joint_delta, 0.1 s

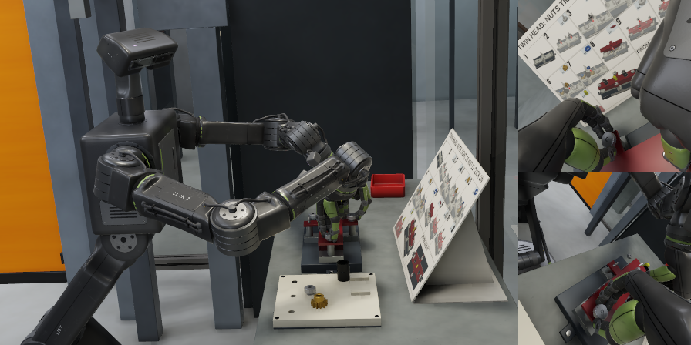R joints 75 32 -62 78 108 -93 -67, 489 -117 88, 1 0 -100, -39 92 0, 17, tips 15 31 124, 24 63 126, 7 62 125, -10 41 57, -22 41 52. L joints 82 17 -77 96 46 -94 76, 537 7 89, 0 0 -100, -100 -7 0, 17, tips 15 -31 124, 24 -63 125, 6 -62 125, -10 -42 57, -22 -41 52. Torso joints 392. Base. Camera 525 -1689 703, -12 95 -28, 99 10 -7

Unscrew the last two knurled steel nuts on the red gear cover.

R495509503514494518528502t500497500i500502500m500502500r500499501l501500500 L499509503504507521468503t500502500i500497500m500497500r500500501l500500501 B500500500
